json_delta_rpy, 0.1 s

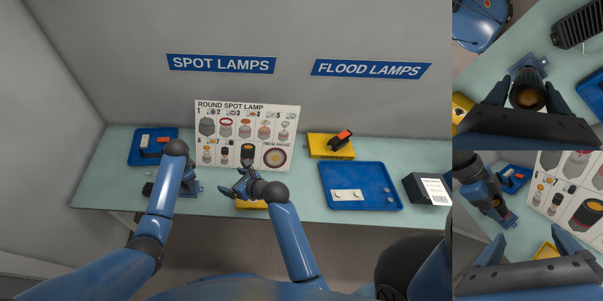R 473 -77 148, 60 48 -64, 62 -78 0, 94. L 529 95 75, 1 0 -100, 85 53 1, 68. Base. Camera 101 -9 887, 56 -7 -82, -13 -99 0

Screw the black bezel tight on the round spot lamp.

{"left": {"position": {"x": 0.2, "y": 0.0, "z": 0.9}, "rotation": {"roll": 0.0, "pitch": 0.0, "yaw": 12.8}}}
